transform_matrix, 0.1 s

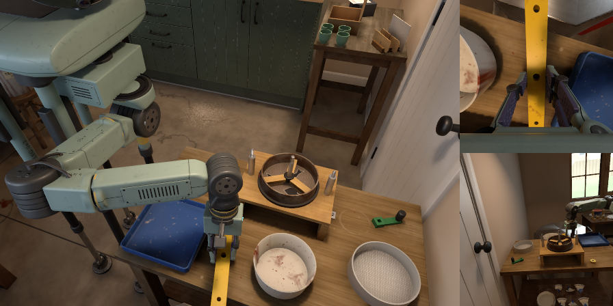R 590 -249 834, 4 -17 -99, -97 -25 1, 34. Base. Camera 730 -580 1541, -24 66 -71, 94 33 -1
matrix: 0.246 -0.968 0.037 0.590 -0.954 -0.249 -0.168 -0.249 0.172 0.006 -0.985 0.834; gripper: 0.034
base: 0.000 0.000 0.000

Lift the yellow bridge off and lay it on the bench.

matrix: 0.247 -0.968 0.039 0.590 -0.954 -0.250 -0.168 -0.248 0.173 0.005 -0.985 0.823; gripper: 0.025
